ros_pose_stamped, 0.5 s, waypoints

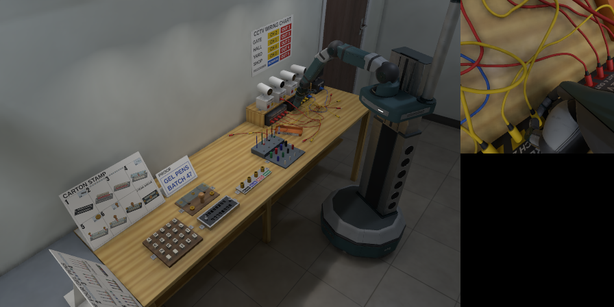R 211 -626 29, -36 -68 -64, 66 30 -69, 1, tips 20 36 106, 18 58 109, 7 45 63. Base. Camera 1374 1298 1243, -25 -77 -59, -93 35 -6
pose: {position: {x: 0.2105, y: -0.6263, z: 0.0292}, orientation: {x: -0.410, y: -0.807, z: 0.425, w: 0.006}}
gripper: {position: 0.0007}
thumb: {thumb_x: 0.0200, thumb_y: 0.0358, thumb_z: 0.1057}
index: {index_x: 0.0182, index_y: 0.0581, index_z: 0.1087}
middle: {middle_x: 0.0066, middle_y: 0.0449, middle_z: 0.0634}
base: {forward: 0.0000, left: 0.0000, turn_left: 0.000}

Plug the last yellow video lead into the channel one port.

pose: {position: {x: 0.2140, y: -0.6360, z: 0.0344}, orientation: {x: -0.417, y: -0.801, z: 0.429, w: 0.004}}
gripper: {position: 0.0001}
thumb: {thumb_x: 0.0205, thumb_y: 0.0507, thumb_z: 0.0969}
index: {index_x: 0.0226, index_y: 0.0401, index_z: 0.0970}
middle: {middle_x: 0.0066, middle_y: 0.0451, middle_z: 0.0629}
